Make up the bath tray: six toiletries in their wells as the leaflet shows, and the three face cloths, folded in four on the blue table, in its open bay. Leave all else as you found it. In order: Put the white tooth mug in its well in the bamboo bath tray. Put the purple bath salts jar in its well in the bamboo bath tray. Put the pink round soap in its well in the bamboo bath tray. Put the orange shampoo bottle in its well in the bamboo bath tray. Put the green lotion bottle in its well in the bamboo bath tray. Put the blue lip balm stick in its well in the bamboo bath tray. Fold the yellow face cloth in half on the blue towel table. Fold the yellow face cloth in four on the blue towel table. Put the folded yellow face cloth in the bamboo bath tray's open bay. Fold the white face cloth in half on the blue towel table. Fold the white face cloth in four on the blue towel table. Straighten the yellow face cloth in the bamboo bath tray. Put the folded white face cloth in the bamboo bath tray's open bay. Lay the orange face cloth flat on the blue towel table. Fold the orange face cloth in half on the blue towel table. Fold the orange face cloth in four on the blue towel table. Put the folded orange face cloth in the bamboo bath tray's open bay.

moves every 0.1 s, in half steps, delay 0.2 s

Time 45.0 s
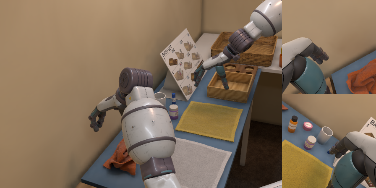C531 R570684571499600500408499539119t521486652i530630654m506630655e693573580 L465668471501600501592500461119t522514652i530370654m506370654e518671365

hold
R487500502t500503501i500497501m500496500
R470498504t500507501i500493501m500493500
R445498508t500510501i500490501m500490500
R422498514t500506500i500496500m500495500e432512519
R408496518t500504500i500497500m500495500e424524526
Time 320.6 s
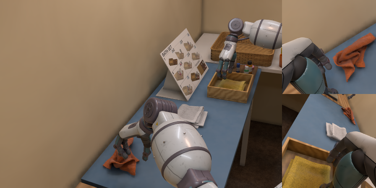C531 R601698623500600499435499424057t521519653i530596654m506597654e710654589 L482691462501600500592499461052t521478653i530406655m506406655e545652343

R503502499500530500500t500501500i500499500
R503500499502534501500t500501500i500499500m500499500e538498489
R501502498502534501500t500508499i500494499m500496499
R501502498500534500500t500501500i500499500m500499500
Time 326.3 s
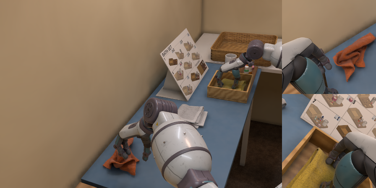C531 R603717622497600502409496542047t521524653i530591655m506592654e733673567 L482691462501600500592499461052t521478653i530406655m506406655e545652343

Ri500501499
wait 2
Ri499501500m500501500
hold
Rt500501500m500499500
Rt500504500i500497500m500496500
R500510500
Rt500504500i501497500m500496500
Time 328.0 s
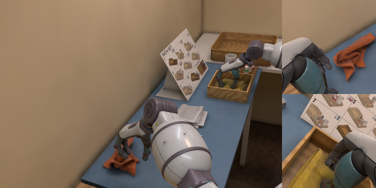C531 R603717622497600502409497542033t521530653i530585654m506582654e733673567 L482691462501600500592499461052t521478653i530406655m506406655e545652343

R500510500t500506500i500495500m500495500
Rt500506500i500494500m500494500
R501508498i500495500
Rt500501500i500494500m500494500
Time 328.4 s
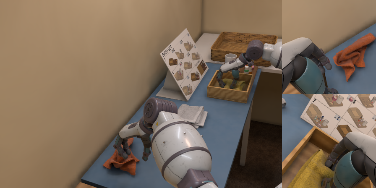C531 R602717622497600502409497542026t521533654i530582655m505579655e733673567 L482691462501600500592499461052t521478653i530406655m506406655e545652343

Ri500493499m500493499
R500510500t501500499m500493499
Ri500494499m500493499
Ri500495500m500494500
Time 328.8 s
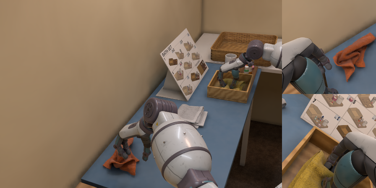C531 R602717622497600502409496542020t521533654i530575655m505572655e733673567 L482691462501600500592499461052t521478653i530406655m506406655e545652343

Ri500495500m500499499
Ri500494500
Ri500493499
Ri500492499
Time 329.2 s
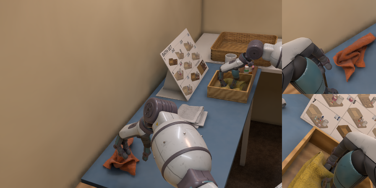C531 R602717622497600502409496542018t521533653i530572655m505570655e733673567 L482691462501600500592499461052t521478653i530406655m506406655e545652343

Rt501510498i500493497m501497499
Rt502519496i500488495m501493498
Rt503526493i499484493m501491497
hold
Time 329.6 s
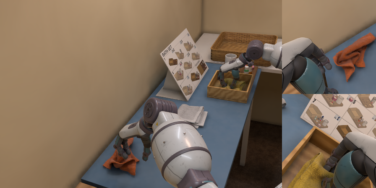C531 R602717622497600502409496542015t521534653i530568655m506570654e733673567 L482691462501600500592499461052t521478653i530406655m506406655e545652343

Rt502524493i499484494m500492497
hold
Ri500484494m500492497
Rt503525492i500483493m501491496
hold
Ri500483493
hold
Rm500491496
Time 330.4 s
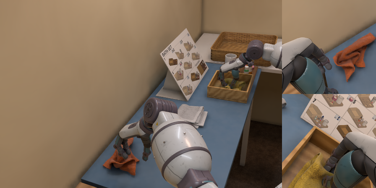C531 R603717622497600502409497542009t521537653i530566655m506567654e733673567 L482691462501600500592499461052t521478653i530406655m506406655e545652343

hold
hold
Ri499483493
R500508500
hold
Rt502526492
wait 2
R502496501i498483493m501491496
R503490499501500503500
R505478498
R508468498501500503500i499482493
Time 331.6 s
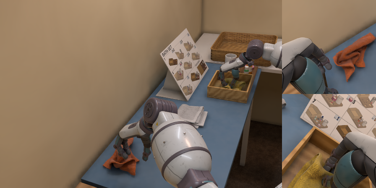C531 R603715622497600502409496542009t521537653i529566655m506567654e734672567 L482691462501600500592499461052t521478653i530406655m506406655e545652343

R509456500501500503500t503526492
R510458499501500503500
R513458498502500505500t503527492m501491496
R515458497502500505500i501482493
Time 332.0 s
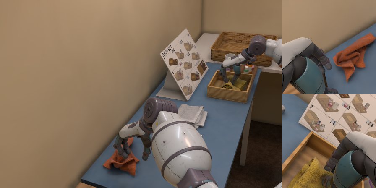C531 R604709622495600502409494542009t520537653i528566655m506566654e735671567 L482691462501600500592499461052t521478653i530406655m506406655e545652343

R519460499502500505500
R519460499503500506500m500490496
R517460498503500506500t503527491i500481492
R516462495t503528491i499481492
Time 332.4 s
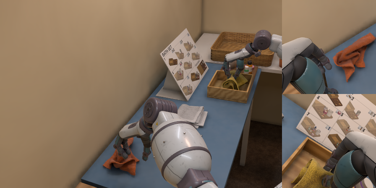C531 R608700622490599504410489542008t521537654i530566655m506566655e740670565 L482691462501600500592499461052t521478653i530406655m506406655e545652343

R513468498501500503500m501490495
R510478499501500503500
R504488500
R502494501
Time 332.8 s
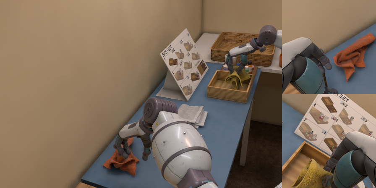C531 R610694621488599505410486542008t520537654i528565655m506566655e742669564 L482691462501600500592499461052t521478653i530406655m506406655e545652343

Rm501490495
hold
hold
hold
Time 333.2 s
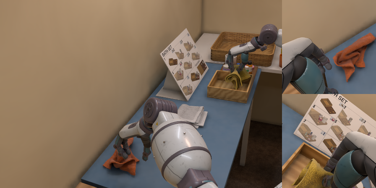C531 R610693621487599506410486542008t520537654i528565655m506566655e743669564 L482691462501600500592499461052t521478653i530406655m506406655e545652343

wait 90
R500504500
R502510501
R502518501499500497500
R501522503
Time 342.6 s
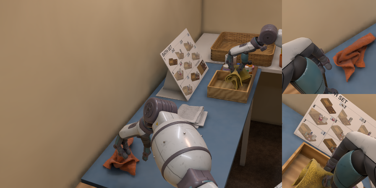C531 R610693621487599505410486542008t520537654i528565655m506565655e743669564 L482691462501600500592499461052t521478653i530406655m506406655e545652343

R500522504499500497500
R500524504499500497500
R495524504498500495500
R494524503498500495500
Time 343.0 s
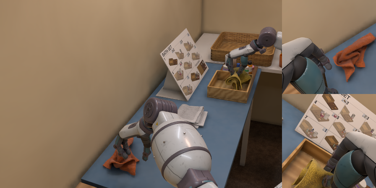C531 R611698622489599505410488542008t520537654i527565655m506565655e743669564 L482691462501600500592499461052t521478653i530406655m506406655e545652343

R489520503498500495500
R487522502497500494500
R485520503497502494500
R485518503497500494500
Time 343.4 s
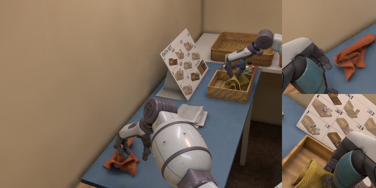C531 R609703623493600503409492542008t520537654i527565655m506565655e740669566 L482691462501600500592499461052t521478653i530406655m506406655e545652343

R485518503498500495500
R485518503497500494500i501481493
R484520500497500494500
R486520501498500495500t504529491
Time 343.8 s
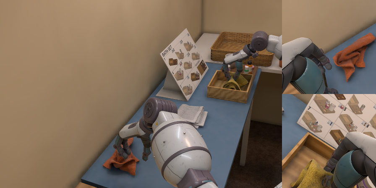C531 R606707623497600501409497542007t520537654i527564655m506565655e736668569 L482691462501600500592499461052t521478653i530406655m506406655e545652343

R486522501m501490496
R486522501499500497500i501482493
R487520499497500496500
R488520500497500496500t504531490m500490495
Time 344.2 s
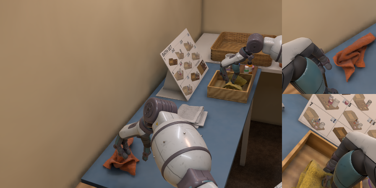C531 R603711623500600500409500542007t520536654i528563655m506564655e733668571 L482691462501600500592499461052t521478653i530406655m506406655e545652343

R488518500497500496500
R491512500
R496506500
hold
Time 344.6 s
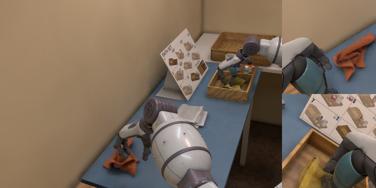C531 R601714623503600499409504542007t520536654i528562655m505563655e730668573 L482691462501600500592499461052t521478653i530406655m506406655e545652343

hold
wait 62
R499500502
R499498502t503525493i501489496m501496497
R500496500t502508497i502508500m500512499
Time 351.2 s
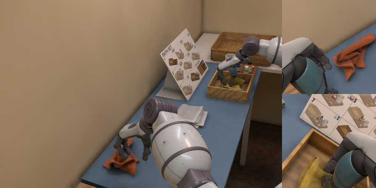C531 R601714623503600499409503542007t520536654i528562655m505563655e730668573 L482691462501600500592499461052t521478653i530406655m506406655e545652343

R500496500t501491499i502523501m500523500
R500496500t501486499i501526499m500525499
R500496500t501484500i500523498m501519499
Rt500491500i500511499m501508500
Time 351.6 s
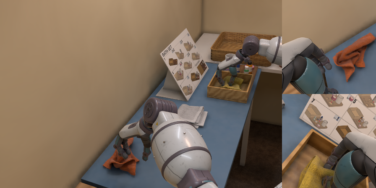C531 R601713623503600499409503542033t521530653i530582655m505585655e730668573 L482691462501600500592499461052t521478653i530406655m506406655e545652343

R500498500t500498500i500503500
Rt500501500
hold
R500496500
R500492500
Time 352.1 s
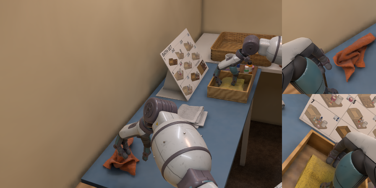C531 R601713623503600499409503542050t522523653i530593655m506593655e730668573 L482691462501600500592499461052t521478653i530406655m506406655e545652343

R500490500t500501500
R500490500
R500490500
R500490500
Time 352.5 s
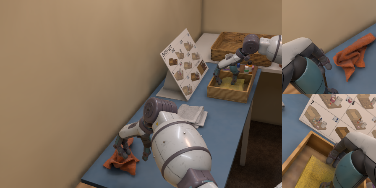C531 R601711623503600499409503542049t522523653i530593655m506593655e730667574 L482691462501600500592499461052t521478653i530406655m506406655e545652343

R500490500
R500490500
hold
hold
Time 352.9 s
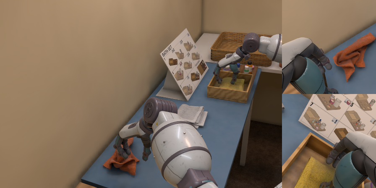C531 R601709623503600499409503542049t522524653i530593655m506593655e730666574 L482691462501600500592499461052t521478653i530406655m506406655e545652343

hold
R502490501
R503476502502500501500
R505460503
R510454506501496503500
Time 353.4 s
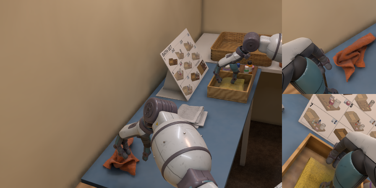C531 R601708623503600499409503542049t522524653i530593655m506593655e730665575 L482691462501600500592499461052t521478653i530406655m506406655e545652343

R517450510501490503500
R525456512501486503500
R524464511501486503500
R517474510499490502500
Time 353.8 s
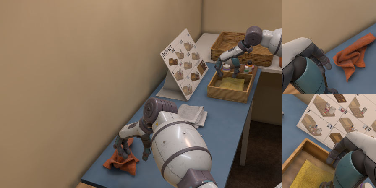C531 R604699625501600500408501538049t522524653i530593655m506593655e733661576 L482691462501600500592499461052t521478653i530406655m506406655e545652343

R509486505500494500500
hold
hold
R500500500
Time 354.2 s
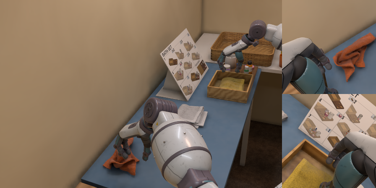C531 R607694626500600500405500532049t522524653i530593655m506593655e735660576 L482691462501600500592499461052t521478653i530406655m506406655e545652343

hold
R497504501501502503500t500503500i500497500m500496500
R494510499502504508500t500504500i500495500m500495500
R489520499504508514500t500504500i500495500m500495500
R483526497508510518500t500499500i500499500m499500500
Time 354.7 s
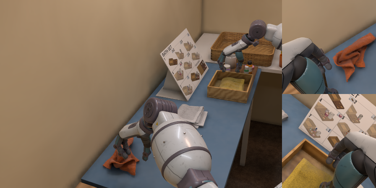C531 R606694626499600501406499533045t522525653i530591655m506591655e735661575 L482691462501600500592499461052t521478653i530406655m506406655e545652343

R481532497509512521500t500504500i500497500m500498500
R481534497510512524500t499500500i500499500m500499500
R485536498507508520500m500499500
R486538501506504515500t500505499i500496499m500498499
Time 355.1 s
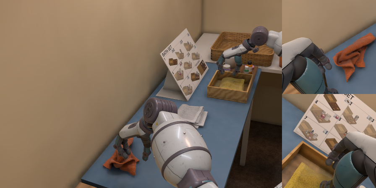C531 R603699626488599505408487538041t522527653i530588655m506588655e736669569 L482691462501600500592499461052t521478653i530406655m506406655e545652343

R487534502505502507500t500501500i500501500m499500500
R492530502503500506500i500501500m500501500
R496518503503500504500m500501501
R500510500
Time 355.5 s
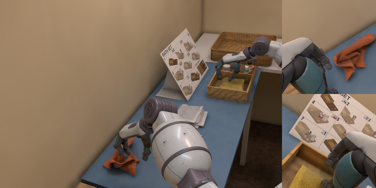C531 R599706626478597510412476541034t522530653i530585654m506586654e735678561 L482691462501600500592499461052t521478653i530406655m506406655e545652343

hold
hold
hold
R500502500
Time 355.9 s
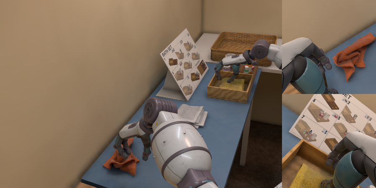C531 R599708626477597511412474541037t521529653i530587654m506587655e735679560 L482691462501600500592499461052t521478653i530406655m506406655e545652343

R500506500
R500508500
R500510500
R500510500
R500510500
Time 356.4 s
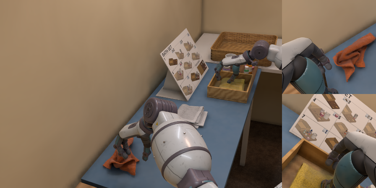C531 R599709626477597511412474541037t521529653i530587654m506587655e735679559 L482691462501600500592499461052t521478653i530406655m506406655e545652343

R500510500
R500510500
R500510500
R500510500
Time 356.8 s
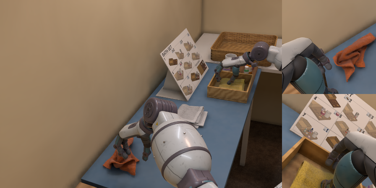C531 R599712626477597511412475541037t521529653i530587654m506587655e735680559 L482691462501600500592499461052t521478653i530406655m506406655e545652343

R500510500
R500510500
R500510500
R500510500
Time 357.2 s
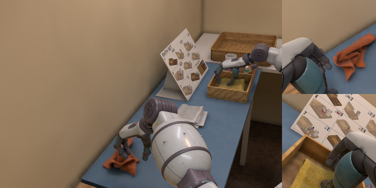C531 R599714626477597511412474541037t521529653i530587654m506587655e735681558 L482691462501600500592499461052t521478653i530406655m506406655e545652343

R500510500
R500510500
R500500500
hold
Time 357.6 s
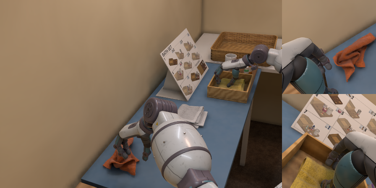C531 R599715626477597511412475541037t521529653i530587654m506587655e735681558 L482691462501600500592499461052t521478653i530406655m506406655e545652343

hold
hold
hold
Rt500500501
